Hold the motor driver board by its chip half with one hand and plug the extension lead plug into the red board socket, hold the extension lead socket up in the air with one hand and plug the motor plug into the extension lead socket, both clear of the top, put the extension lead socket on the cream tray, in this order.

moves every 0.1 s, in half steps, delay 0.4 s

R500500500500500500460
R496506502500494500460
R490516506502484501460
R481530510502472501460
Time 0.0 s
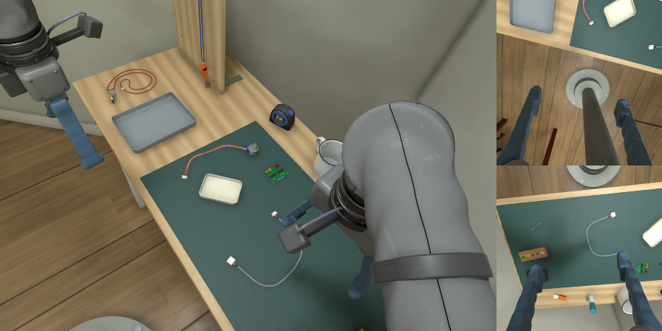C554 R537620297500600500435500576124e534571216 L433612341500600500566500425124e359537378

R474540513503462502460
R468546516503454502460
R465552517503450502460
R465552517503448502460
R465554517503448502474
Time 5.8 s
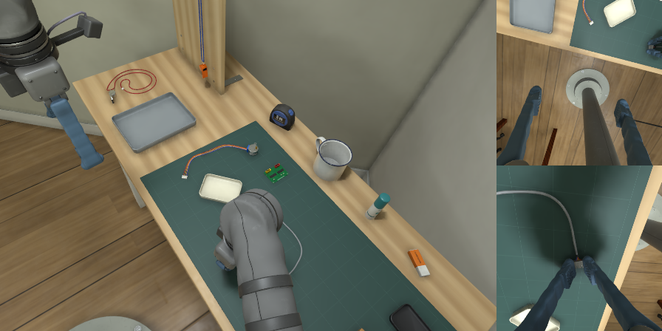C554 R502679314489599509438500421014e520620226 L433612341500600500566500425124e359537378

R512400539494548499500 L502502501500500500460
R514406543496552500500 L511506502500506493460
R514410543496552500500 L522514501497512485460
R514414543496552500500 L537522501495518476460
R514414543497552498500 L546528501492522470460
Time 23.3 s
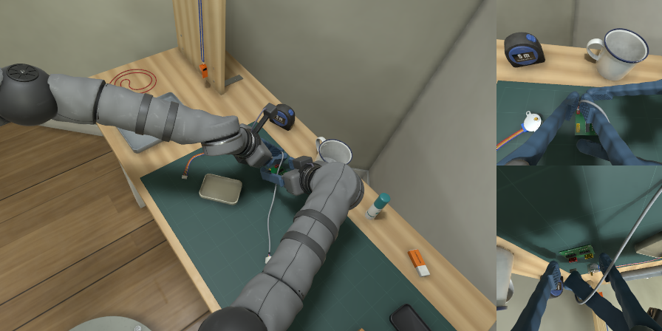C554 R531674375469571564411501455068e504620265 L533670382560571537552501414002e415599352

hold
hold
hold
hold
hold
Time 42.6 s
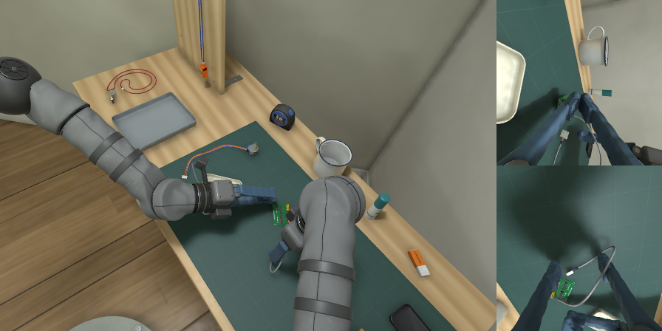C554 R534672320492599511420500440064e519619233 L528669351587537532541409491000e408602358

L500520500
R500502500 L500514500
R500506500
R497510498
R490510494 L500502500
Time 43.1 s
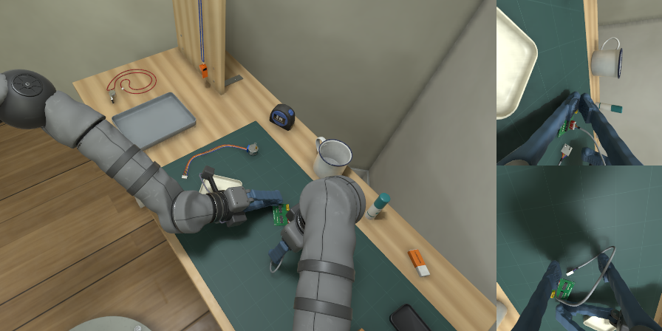C554 R534672320492599511420500440064e519620233 L531675352581542540546411500000e412603352

R483510490
R476506486
R471504486
R475502488
R482500492
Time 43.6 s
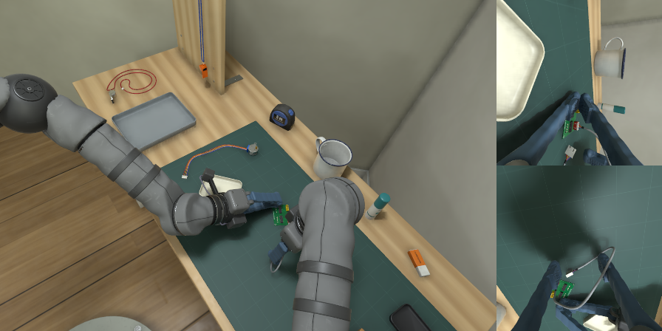C554 R534673319492599511420500440064e519620232 L531676352581542540546411500000e413603352

hold
hold
hold
hold
hold
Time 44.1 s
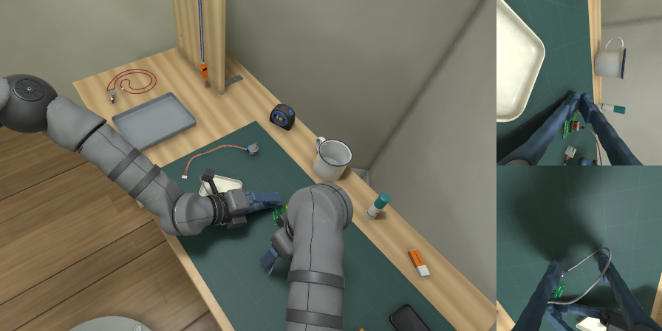C554 R529674317492599511420500440064e519621229 L531676352581542540546411500000e413603352

hold
hold
hold
R504500505492498493500 L500502500
R509498508484496488500 L500506500
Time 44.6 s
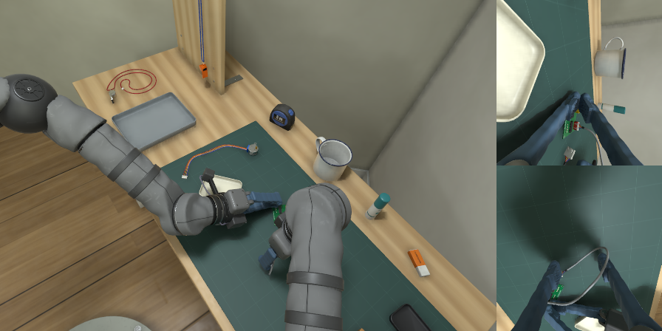C554 R529674317492599511420500440064e519621229 L531676352581542540546411500000e413603352

R516498516473496479500
R523496520467494474500
R526494531463490469500
R529492538462486466500
R529492549464482467500
R530494557466476466500
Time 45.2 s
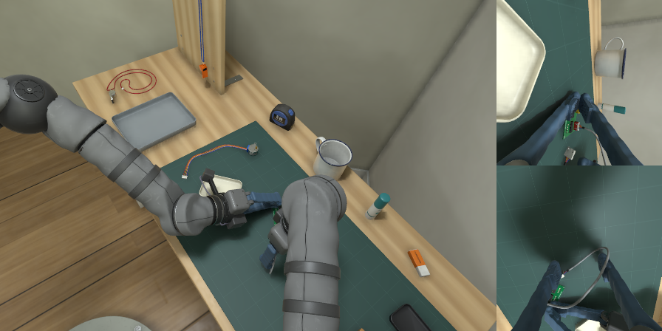C554 R530674318498600503421500438064e519618237 L531677352581542540546411500000e413604352

R526494559473468470500
R520496560481460477500
R516496556487452483500
R511498553493450489500
R507500543497448494500
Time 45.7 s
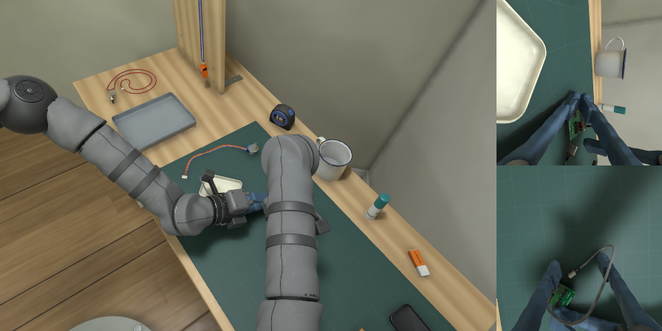C554 R535673325517597482427500432064e515614254 L531677352581542540546411500000e413604352

R503500534500448496500
R502500524501456498500
R500502516501466498500
hold
hold
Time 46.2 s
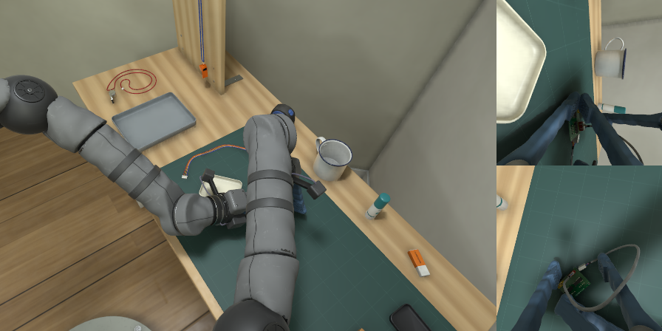C554 R538672336533592480450499414064e509612266 L531677352581542540546411500000e413604352

hold
hold
hold
R500500500500500500460
R500500500500500500460
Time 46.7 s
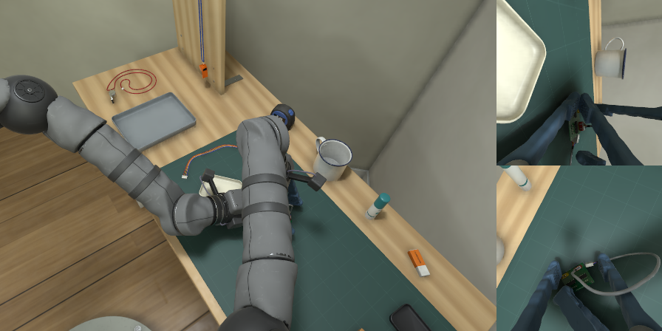C554 R538673339537592488469500405064e510613263 L531677352581542540546411500000e413604352

R500500500500500500460
hold
hold
R500500500500500500472
hold
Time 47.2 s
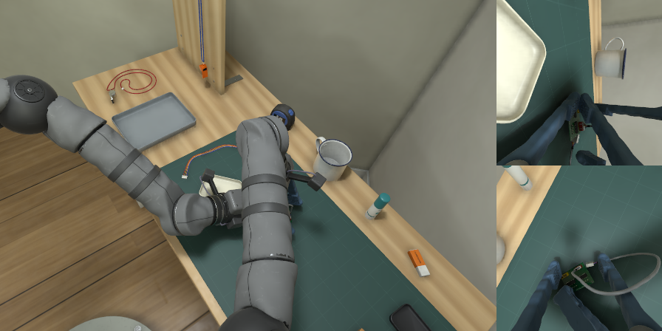C554 R538673339537592488469500405064e510613263 L531677352581542540546411500000e413604352

hold
hold
R501500503491500499500
R501502505482500499500
R499504509469500498500
R499506509463502497500
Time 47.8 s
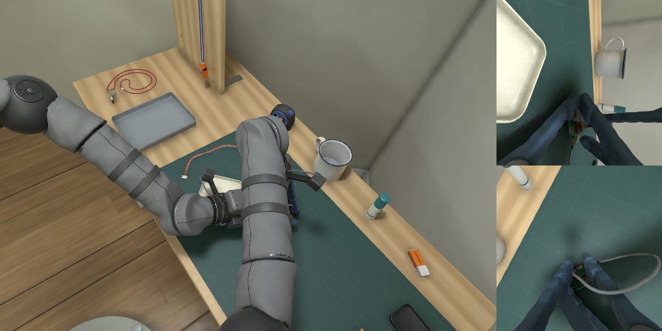C554 R538673339537592488469500405018e510613263 L531677352581542540546411500000e413604352

R499504506464500498500
R500502504471500497500
hold
hold
R499500502497500498500
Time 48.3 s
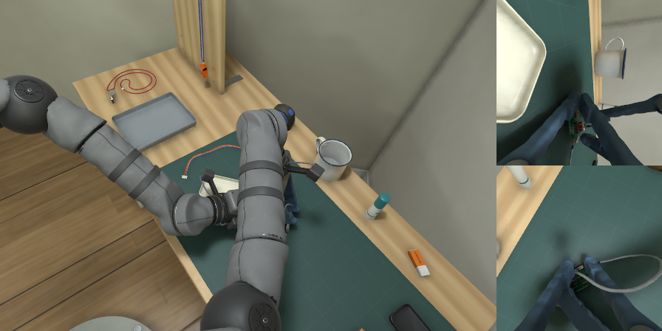C554 R538673340538589474469486406018e502609276 L531677352581542540546411500000e413604352

R499500502
hold
hold
hold
hold
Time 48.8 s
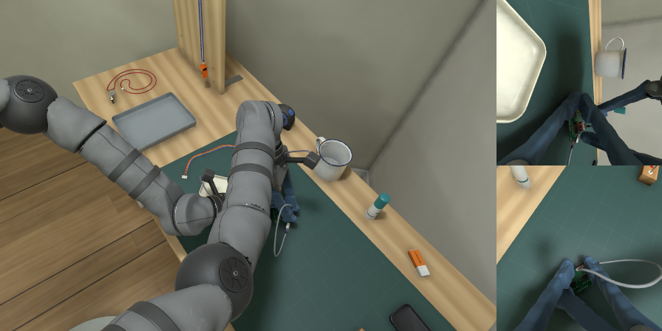C554 R538674341539585466469477408018e497606282 L531677352581542540546411500000e413604352

hold
hold
hold
R500500500500500500482
hold
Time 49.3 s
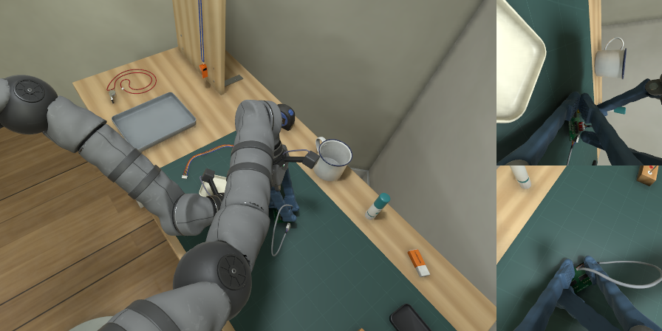C554 R538674341539585465469477408018e496606282 L531677352581542540546411500000e413604352

hold
hold
R500500500
hold
hold
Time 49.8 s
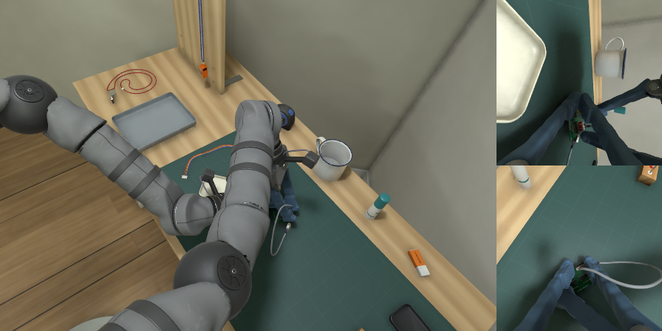C554 R538674341539585465469477408005e496606282 L531677352581542540546411500000e413604352

L495496497499500502530
L488488493
L468472484
R500498500 L450454475498500499500
R500488500 L430446469492502493500
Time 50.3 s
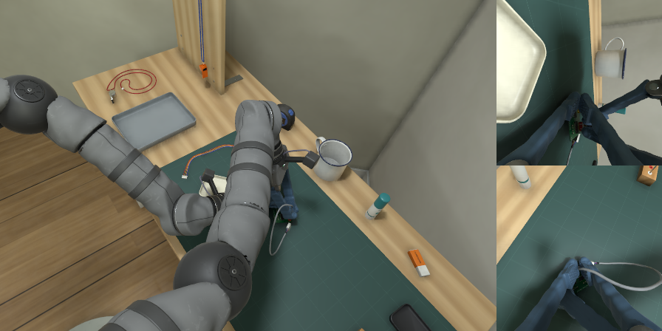C554 R538674341539585465469477408002e497606282 L531677352581542540546411500000e413604352

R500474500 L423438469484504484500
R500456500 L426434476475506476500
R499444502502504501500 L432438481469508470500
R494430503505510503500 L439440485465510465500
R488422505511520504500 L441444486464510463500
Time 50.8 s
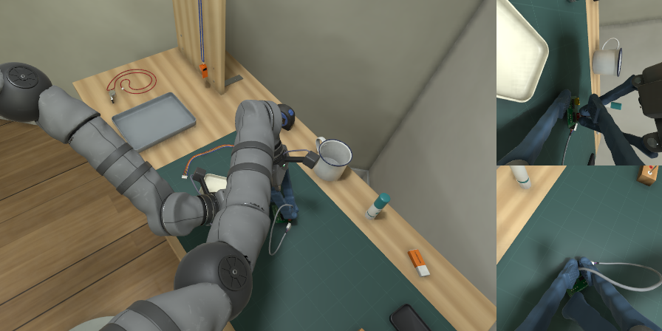C554 R538673341539585466469477408002e497606282 L523670349582542539545411502030e406600360

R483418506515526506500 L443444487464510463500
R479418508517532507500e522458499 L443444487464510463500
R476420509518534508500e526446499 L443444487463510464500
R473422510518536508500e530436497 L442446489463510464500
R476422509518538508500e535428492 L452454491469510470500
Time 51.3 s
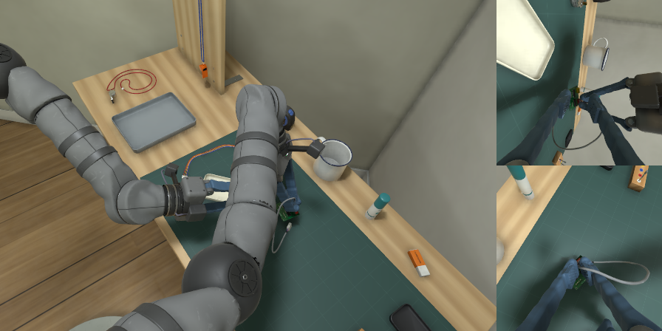C554 R537661341536587467464480409002e501603280 L511659345591532527528406519030e388602371

R476422509518538508500e534424490 L465466493470506476500
R476424509520538509500e533422487 L480478495443498478500
R474424508520538509500 L489490496410490480500
R473424510520536509500 L496496500379484478500
R473422510520536509500 L497498501364482479500
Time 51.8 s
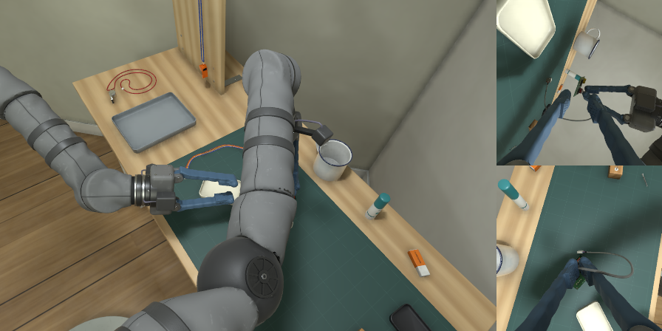C554 R532646343525592471445489417002e507591279 L500650343597517516509408539030e371607375

R475422511520536509500 L499500502357482479500
R477422512520536509500 L498500503355482478500
R475422511520536509500 L499500502355482478500
R475422511520536509500 L499500502355482478500
R475422511518538508500 L499500502355482478500
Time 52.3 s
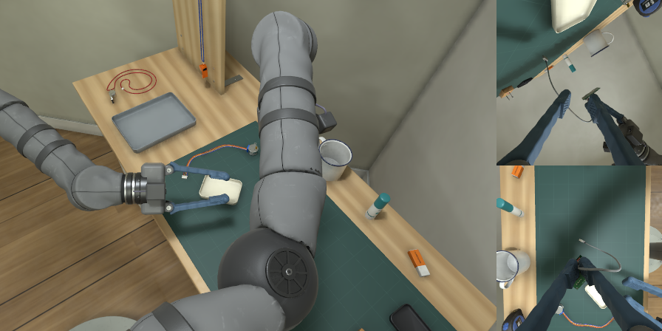C554 R528632345514597479427496432002e512579276 L499648342598513514494450586030e362621370

R477422512518536508500 L499500502354480480500
R478422510519536507500 L499500502354480480500
R480422511519534507500 L500500500354480480500
R483428509515526506500 L499500502355480478500
R490436506510518506500 L499500502355480478500
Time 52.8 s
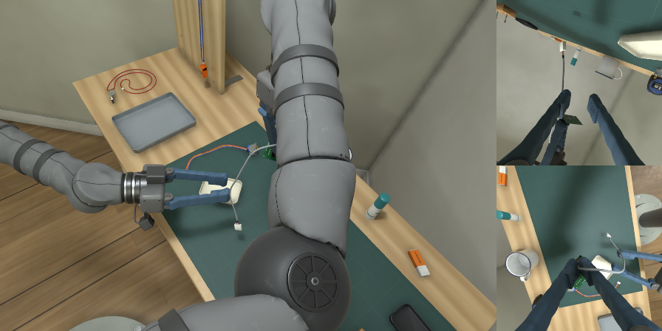C554 R523617347505599490413500451002e515569272 L499648342598513514482543589030e355636358

R494446503 L499500502355480478500
R497456501 L499500502354482480500
R497466501 L498500499354482480500
R500476500 L499500502362482479500
L500500500398486484500
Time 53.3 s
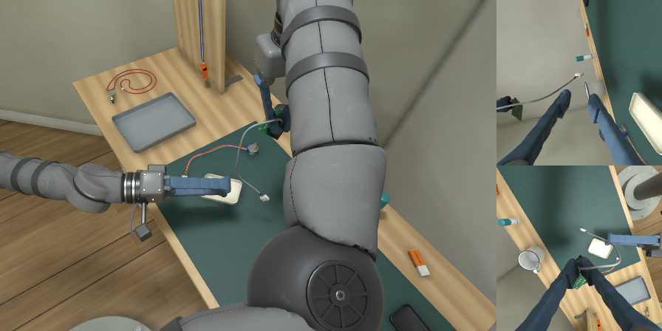C554 R520604349501600499406500467002e517563269 L499648342598513514484596522030e353647346

L500500500439492490500
R500498500 L500500500474496497500
hold
hold
L500500500
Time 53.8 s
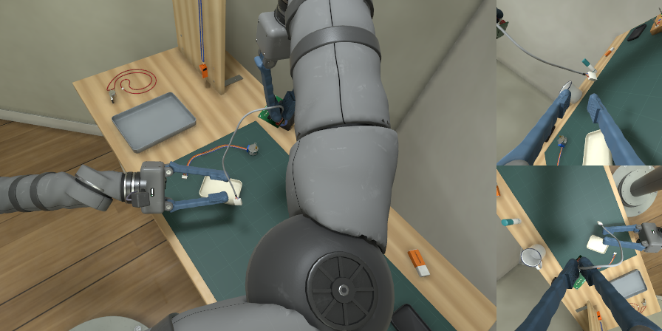C554 R519598349500600500405500469002e516558269 L499648342598512514501574432030e353656330

hold
hold
hold
hold
hold
